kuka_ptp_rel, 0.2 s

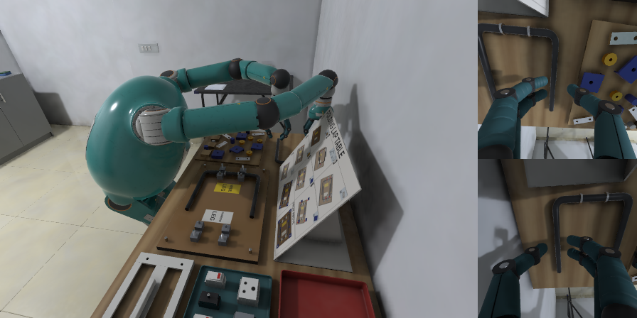R joints 119 41 -69 48 90 -98 -126, 673 -146 91, 0 1 -100, -94 34 1, 30, tips 0 -24 145, 12 23 146, -12 23 146. L joints 128 27 -77 71 -80 93 -126, 524 -78 89, -2 0 -100, -95 32 2, 30, tips 0 24 146, 12 -23 146, -12 -23 146. Torso joints 352. Base. Camera 240 -935 563, 12 83 -55, 99 -16 -4

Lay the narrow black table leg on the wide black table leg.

R: PTP_REL {A1 0.31, A2 -0.81, A3 -0.11, A4 -1.71, A5 -0.11, A6 -0.29, A7 -0.34}
R: GRIP(29.8)
L: PTP_REL {A1 0.41, A2 -2.05, A3 0.07, A4 -2.17, A5 -0.35, A6 -0.26, A7 -0.79}
L: GRIP(29.8)
